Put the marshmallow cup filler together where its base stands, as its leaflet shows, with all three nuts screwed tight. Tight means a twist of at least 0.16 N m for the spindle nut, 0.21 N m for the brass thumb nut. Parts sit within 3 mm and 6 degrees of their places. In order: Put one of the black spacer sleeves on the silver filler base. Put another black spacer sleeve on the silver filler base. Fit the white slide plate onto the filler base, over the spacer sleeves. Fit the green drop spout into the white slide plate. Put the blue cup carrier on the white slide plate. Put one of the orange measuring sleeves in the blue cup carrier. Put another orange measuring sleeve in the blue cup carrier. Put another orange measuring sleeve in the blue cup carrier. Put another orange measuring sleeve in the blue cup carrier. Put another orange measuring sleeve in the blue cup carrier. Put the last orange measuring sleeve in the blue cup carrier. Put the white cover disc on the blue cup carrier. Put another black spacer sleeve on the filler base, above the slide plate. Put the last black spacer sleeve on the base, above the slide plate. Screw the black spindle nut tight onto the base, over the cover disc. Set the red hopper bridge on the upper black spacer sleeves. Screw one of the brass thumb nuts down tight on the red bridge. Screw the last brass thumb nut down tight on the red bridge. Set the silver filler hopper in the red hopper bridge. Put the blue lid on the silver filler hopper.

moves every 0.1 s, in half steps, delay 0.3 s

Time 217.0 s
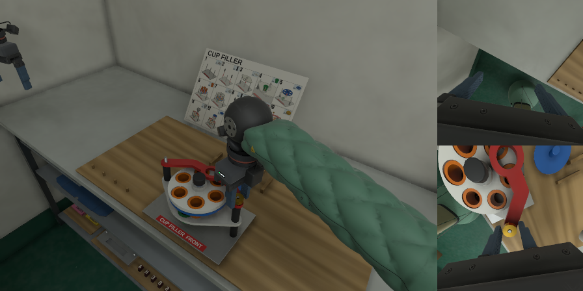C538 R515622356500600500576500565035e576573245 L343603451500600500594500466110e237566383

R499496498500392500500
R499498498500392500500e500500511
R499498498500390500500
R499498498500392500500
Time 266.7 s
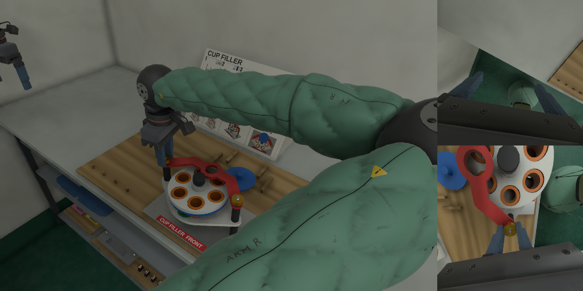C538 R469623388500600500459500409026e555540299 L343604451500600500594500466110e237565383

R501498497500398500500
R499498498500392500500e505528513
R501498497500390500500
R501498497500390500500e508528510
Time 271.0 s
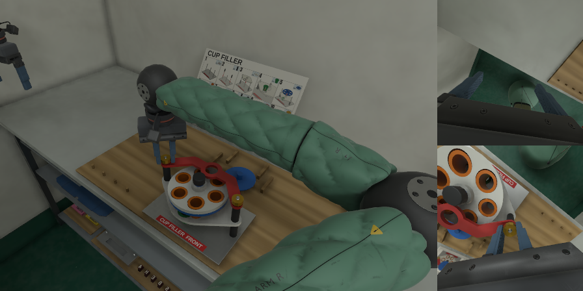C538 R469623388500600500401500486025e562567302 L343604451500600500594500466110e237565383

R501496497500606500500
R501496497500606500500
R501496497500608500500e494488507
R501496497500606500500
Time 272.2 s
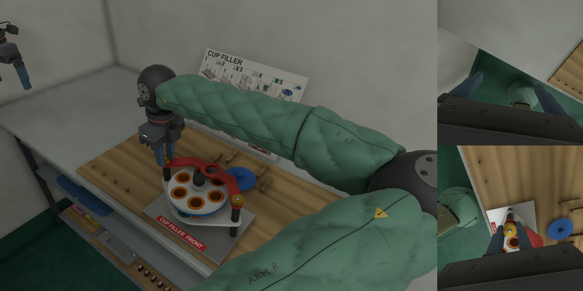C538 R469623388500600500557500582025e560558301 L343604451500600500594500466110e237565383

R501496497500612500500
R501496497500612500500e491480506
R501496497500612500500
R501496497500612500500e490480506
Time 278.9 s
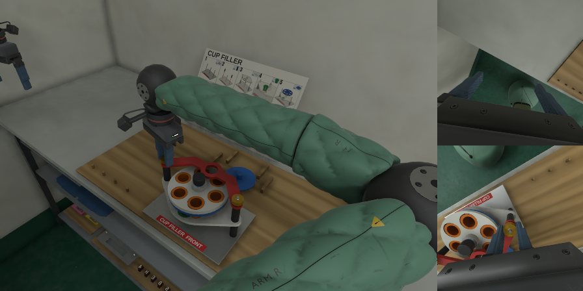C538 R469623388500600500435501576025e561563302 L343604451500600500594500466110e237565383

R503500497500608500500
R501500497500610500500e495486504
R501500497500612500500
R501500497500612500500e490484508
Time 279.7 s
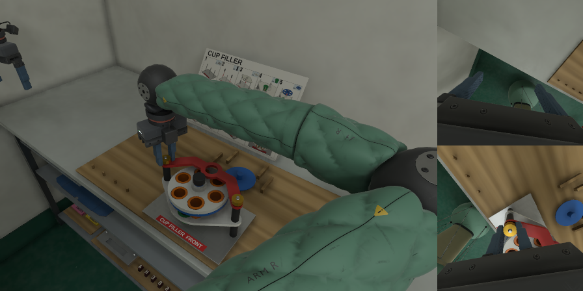C538 R469623388499600500586501551025e560556301 L343604451500600500594500466110e237565383

R501500497500612500500e491480506
R501500497500612500500
R501500497500614500500e488482509
R501500497500610500500
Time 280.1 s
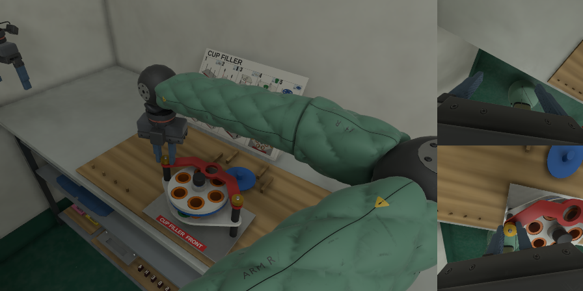C538 R469623388499600500595500470025e559552300 L343604451500600500594500466110e237565383

R501500497500612500500e488478507
R501500497500612500500
R501500497500600500500
R501500497500580500500e488484509
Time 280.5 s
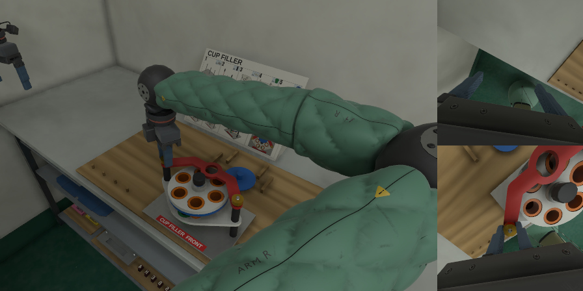C538 R469623388500600500540500409025e557547299 L343604451500600500594500466110e237565383

R501500497500552500510
hold
R501500497500488500500
R501496497500458500500
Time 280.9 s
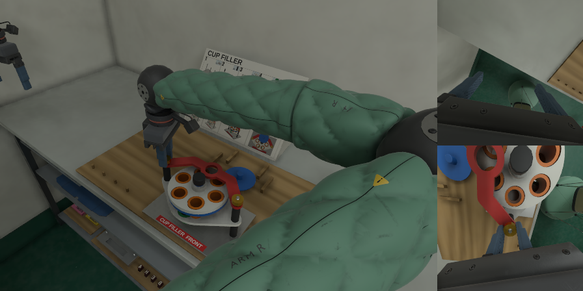C538 R469623388500600500474500403025e556542299 L343604451500600500594500466110e237566383

R501496497500432500500
R501498497500408500500e503524514
R499498498500398500500
R501498497500392500500e505526513
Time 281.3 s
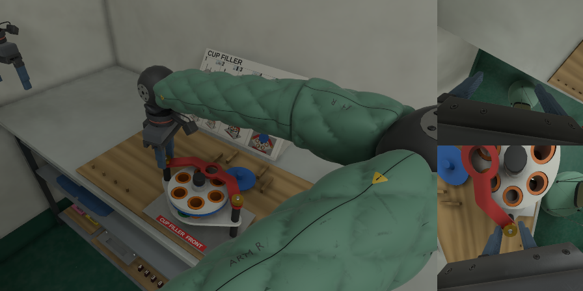C538 R469623388500600500473500404035e556542299 L343604451500600500594500466110e237566383

R500498496500392500500
R500498496500390500500e504526511
R501498497500392500500
R501498497500392500500e504526511
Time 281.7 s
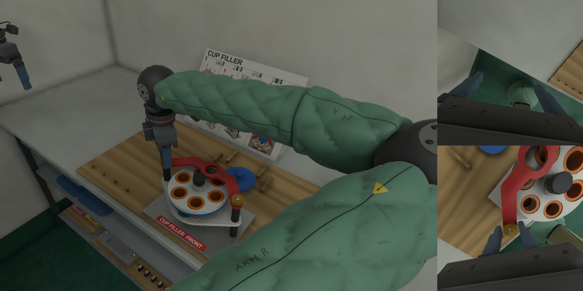C538 R469623388500600500535500406035e557547300 L343604451500600500594500466110e237565383

R501498497501392502500
R501498497501392502500e504524509
R501498497500392500500
R501498497500394500500e501522513
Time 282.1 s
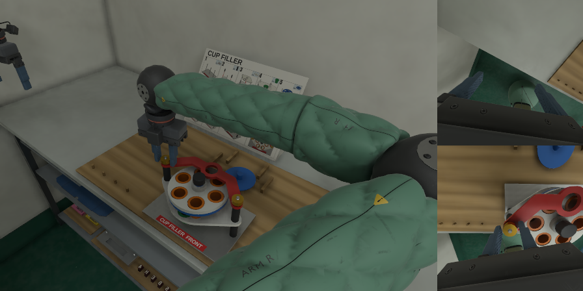C538 R469623388500600500596500473035e559552300 L343604451500600500594500466110e237565383

R501498497500392500500
R501498497500392500500e500518511
R501498497500390500500
R499498498501392502500
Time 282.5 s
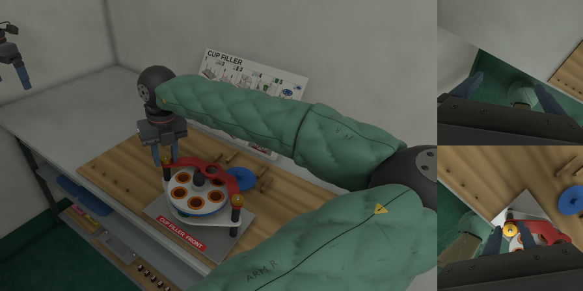C538 R469623388500600499591500542035e560556301 L343604451500600500594500466110e237565383

R501498497500392500500e502522510
R503498497500392500500
R501498497500392500500e500520511
R501498497500394500500
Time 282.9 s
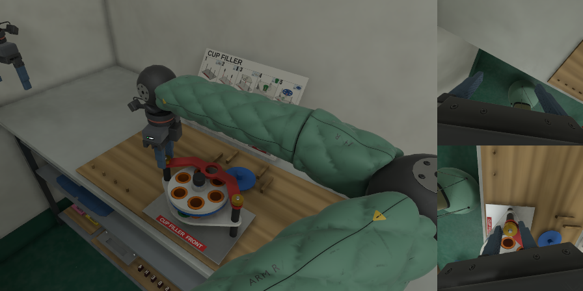C538 R469623388500600500521500598035e561560301 L343604451500600500594500466110e237565383

R501498497500392500500e499514509
R501498497500402500500
R501496497500420500500
R501498497500450500484
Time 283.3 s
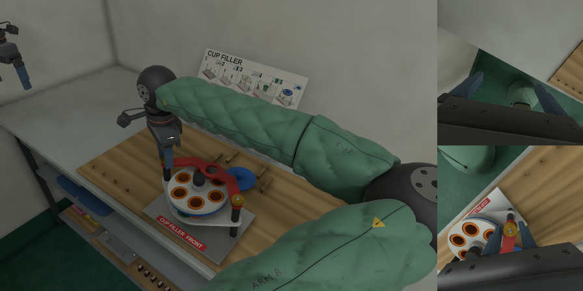C538 R469623388500600500443500582035e561564302 L343604451500600500594500466110e237565383

hold
hold
hold
hold
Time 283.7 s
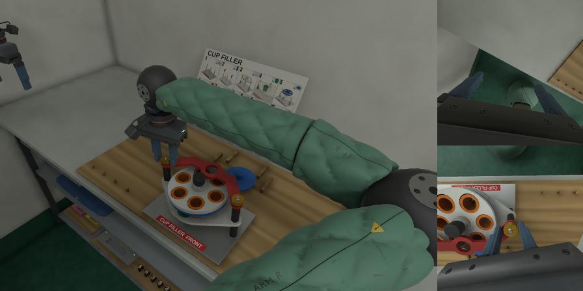C538 R469623388500600500408500539035e562566302 L343604451500600500594500466110e237565383

hold
R501498497500546500490e495496509
R501498497500590500500
R501498497500604500500e494488507
R501498497500606500500
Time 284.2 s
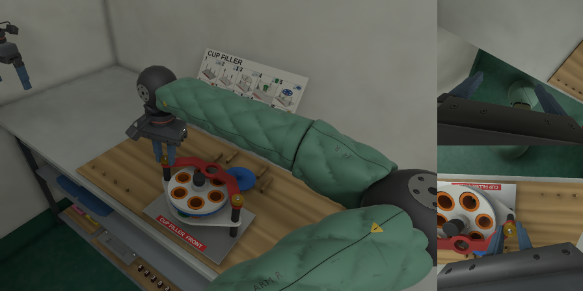C538 R469623388500600500406500535025e562566302 L343604451500600500594500466110e237565383

R503498497500608500500e495486504
R503498497500604500500
R503498497500608500500e495486504
R503498497500608500500
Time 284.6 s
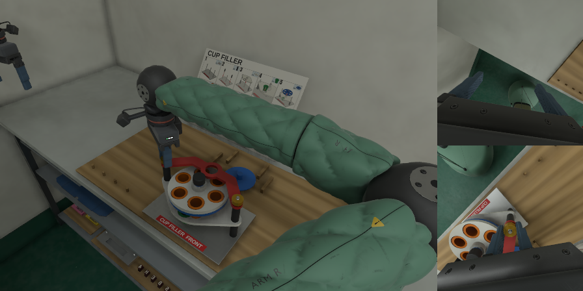C538 R469623388500600500455500589025e561563302 L343604451500600500594500466110e237565383

R503498497500606500500
R503498497500608500500e490484508
R503498497500602500500
R503498497500578500500
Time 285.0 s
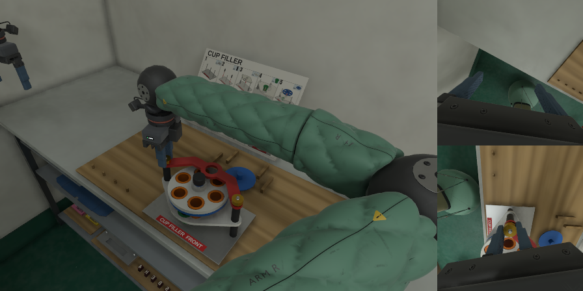C538 R469623388500600500543500590025e561560301 L343604451500600500594500466110e237565383

R502498495499548498500
R502498495499538498500
R502498495500538500500e493494509
R502498495500536500500
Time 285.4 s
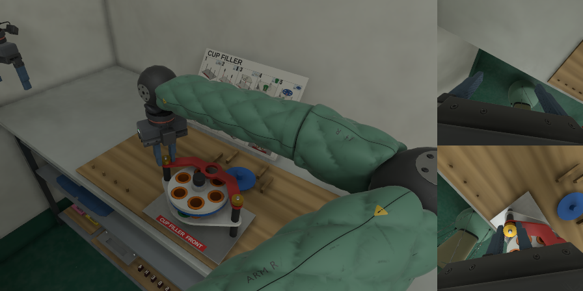C538 R469623388500600500587500550025e560556300 L343604451500600500594500466110e237565383

R502498495500536500500
R502498495500552500500
R500498496498584501500e492484507
R500498496498588501500
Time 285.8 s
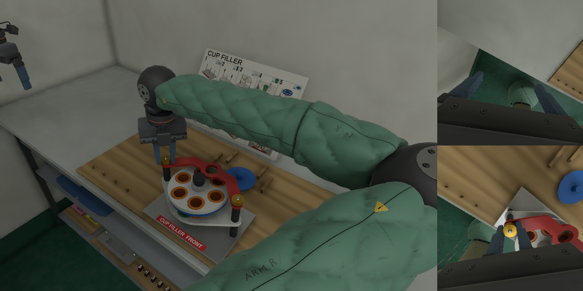C538 R469623388500600500597500523025e560555300 L343604451500600500594500466110e237565383

R500498496500558500500
R500498496500532500500
R500498496500522500500
R500498496500520500500
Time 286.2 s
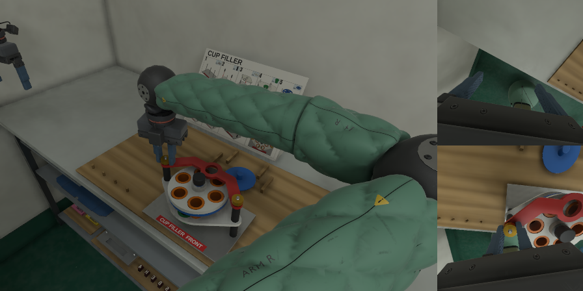C538 R469623388500600500594500466025e559552300 L343604451500600500594500466110e237565383

R500498496500520500500
R500498496500526500500
R500498496500536500500e493494509
R500498496500540500500
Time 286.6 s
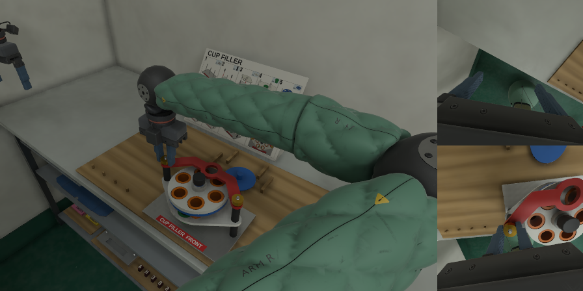C538 R469623388500600500587500450025e559551300 L343604451500600500594500466110e237565383

R500498496500534500500
R500498496500526500500
R500498496500516500500
R500498496500510500500
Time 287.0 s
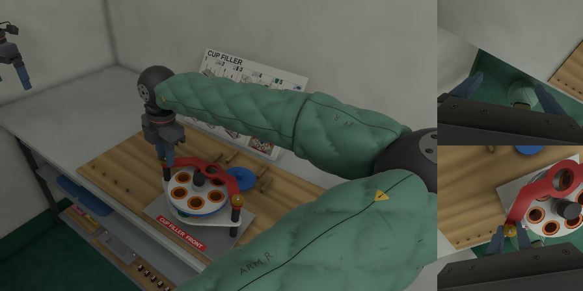C538 R469623388500600500571500429025e558549300 L343604451500600500594500466110e237566383

R500498496500510500500
R500498496500510500500
R500498496500508500500
R500498496500512500500
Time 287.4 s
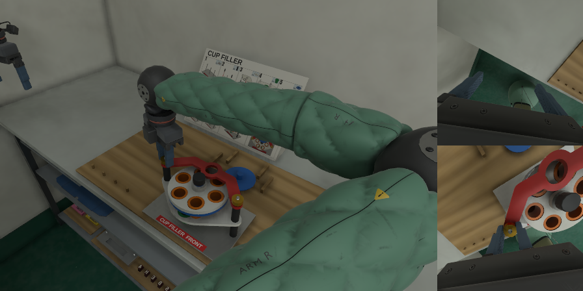C538 R469623388500600500562500422025e558549300 L343604451500600500594500466110e237566383

R500498496500518500500e494496511
R500498496500524500500
R500498496500528500500
R500498496500524500500
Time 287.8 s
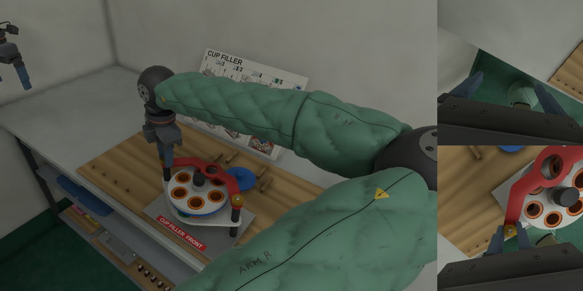C538 R469623388500600500554500416025e558548299 L343604451500600500594500466110e237565383

R500498496500518500500
R500498496500512500500
R500498496500510500500
R500498496500508500500
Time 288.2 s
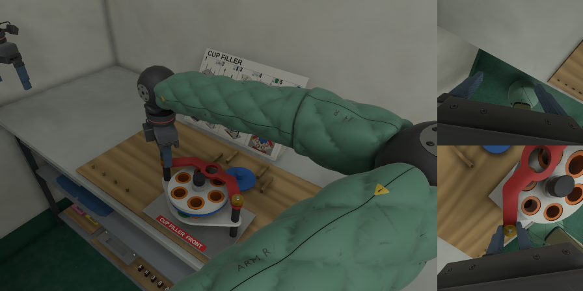C538 R469623388500600500538500408025e557547299 L343604451500600500594500466110e237565383

R500498496500508500500
R500498496500512500500
R500498496500520500500
R500498496500526500500e493494509
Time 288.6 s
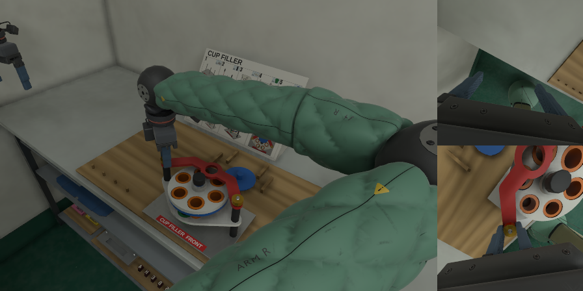C538 R469623388500600500531500405025e557547299 L343604451500600500594500466110e237565383

R500498496500528500500
R501498497500524500500
R501498497501516502500
R501498497501512502500
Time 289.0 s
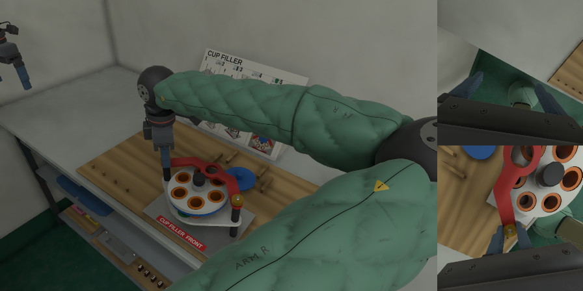C538 R469623388500600500516500401025e557545299 L343604451500600500594500466110e237565383

R501498497500510500500
R501498497500510500500
R499498498500510500500
R501498497500510500500
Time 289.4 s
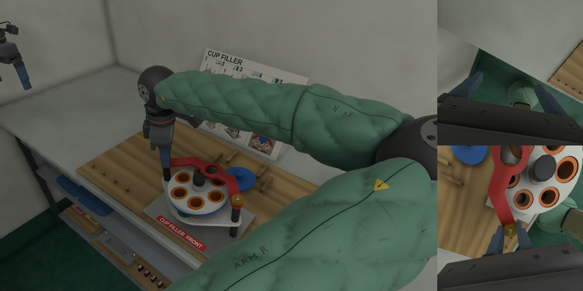C538 R469623388500600500505500400025e557545299 L343604451500600500594500466110e237565383

R501498497500510500500
R501498497500500500500
hold
hold
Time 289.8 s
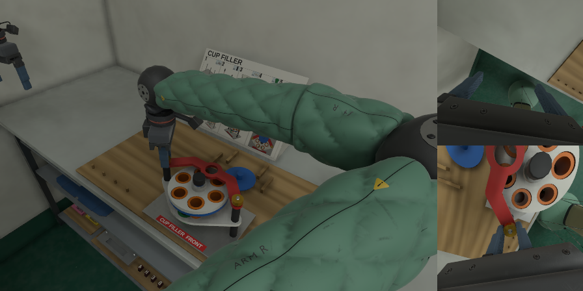C538 R469623388500600500497500400025e557545299 L343604451500600500594500466110e237565383

hold
hold
R501498497500514500500
R501498497500528500500
R501498497500522500500
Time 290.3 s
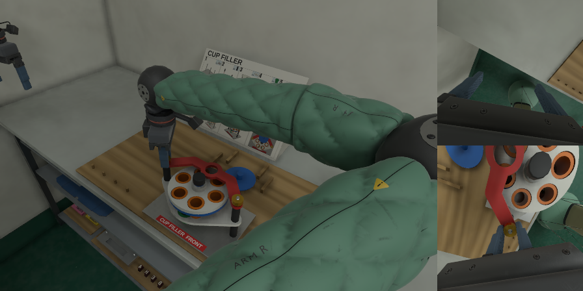C538 R469623388500600500498500400025e557545299 L343604451500600500594500466110e237565383

hold
hold
R501498497500512500500
R501498497500520500500
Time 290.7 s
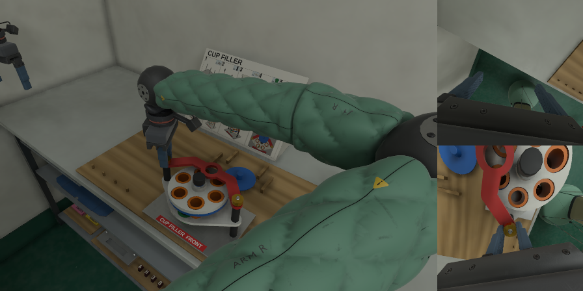C538 R469623388500600500486500401025e556544299 L343604451500600500594500466110e237565383

hold
R501498497500506500500
hold
hold
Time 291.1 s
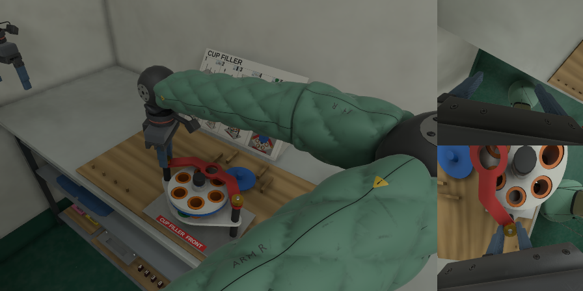C538 R469623388500600500478500403025e556544299 L343604451500600500594500466110e237565383

R501498497500512500500
R501498497500520500500
R501498497500514500500
hold
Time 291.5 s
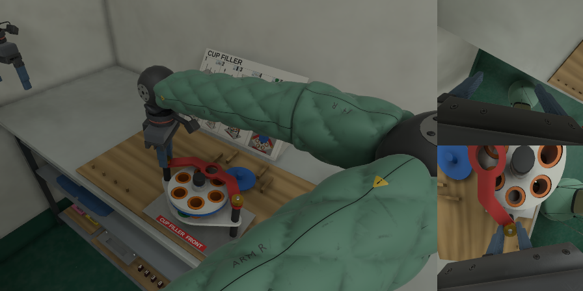C538 R469623388500600500476500403025e556544299 L343604451500600500594500466110e237565383

hold
R501498497500512500500
R501498497500520500500e493494509
R501498497500514500500
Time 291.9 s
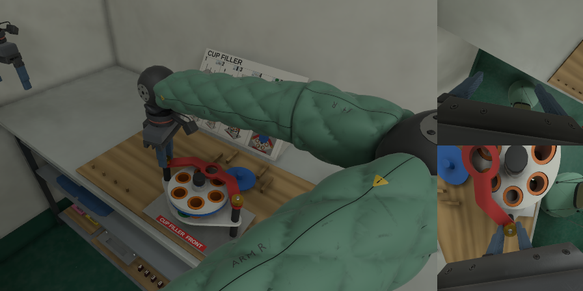C538 R469623388500600500468500405025e556543299 L343604451500600500594500466110e237565383

hold
hold
R501498497500502500511
hold
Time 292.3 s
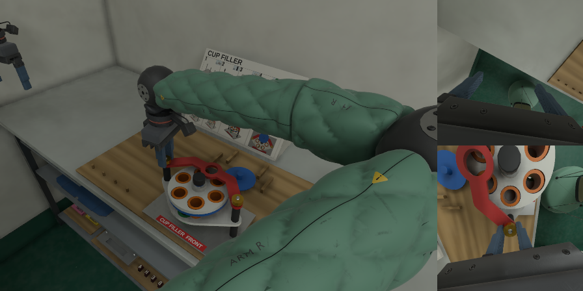C538 R469623388500600500460500408025e556542299 L343604451500600500594500466110e237565383

hold
hold
hold
R501496497
R501494497
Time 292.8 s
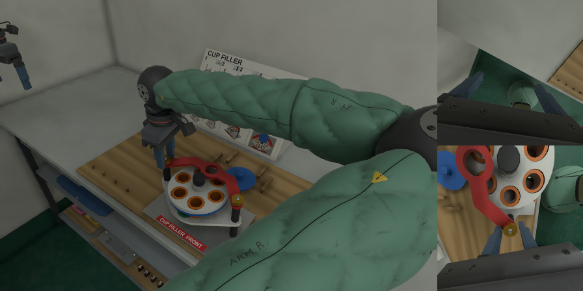C538 R469623388500600500460500408036e556542299 L343604451500600500594500466110e237565383

R501484497
R503472497
R516466496
R535468495500498500507
R569476490500492500500
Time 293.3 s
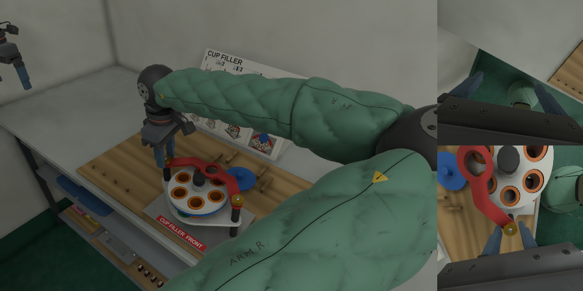C538 R469623388500600500460500409036e555541299 L343604451500600500594500466110e237565383

R599486484500484500515e535526441
R616492482501470502500e538534433
R620494482502458499508e536542434
R623498484502450499500e533546437
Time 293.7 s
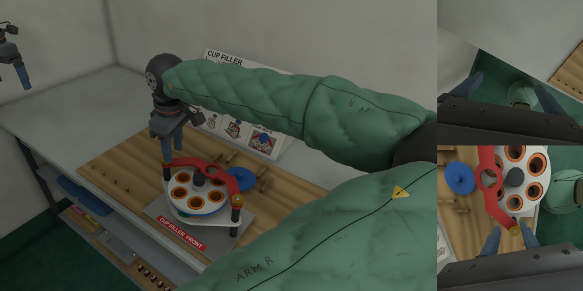C538 R477616387500600500462500407043e559542292 L343604451500600500594500466110e237565383

R620502482499446498508e527544444
R624502483499442498500e524540445
R624504481500442500507e521542449
R622504482500444500500e516536455
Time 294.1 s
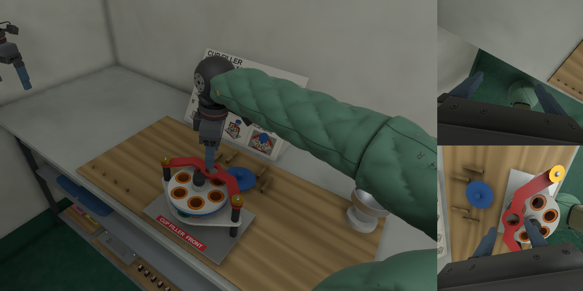C538 R503615384499600501490501400059e567550275 L343604450500600500594500466110e237565383

R620506482501444497508e512530461
R620506482501442497500e509526468
R623506484499442498508
R621508484500444500500
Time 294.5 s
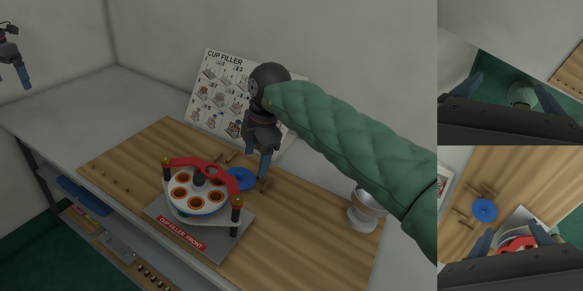C538 R530617381499600500533500406074e572559261 L343603451500600500594500466110e237565383

R621508484502442499508
R622510482501442497500e504518488
R620510482499444498508e502510493
R616512484499450498500e501510504
